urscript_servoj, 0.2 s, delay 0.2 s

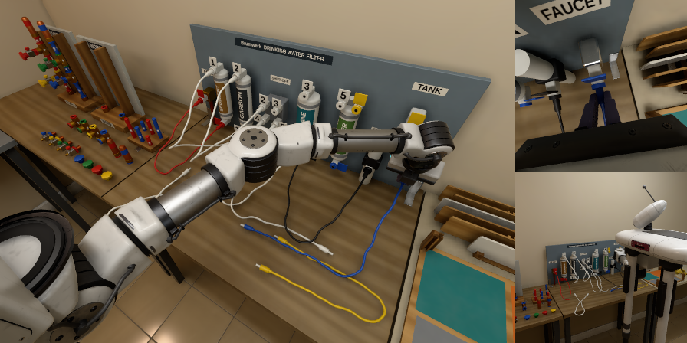R joints 7 93 95 50 -75 -75 -60, 907 -371 138, 41 -2 -91, -1 -100 2, 12. Torso joints 670. Base. Camera 294 -296 684, 57 39 -72, 54 -84 -4
servoj([0.1302, 1.6313, 1.6569, 0.8777, -1.3169, -1.3056, -1.0490])
rq_move(226)
set_torso([0.670])
set_base([0.000, 0.000, 0.0000])

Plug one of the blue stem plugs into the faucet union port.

servoj([0.1306, 1.6329, 1.6561, 0.8806, -1.3222, -1.3197, -1.0536])
rq_move(196)
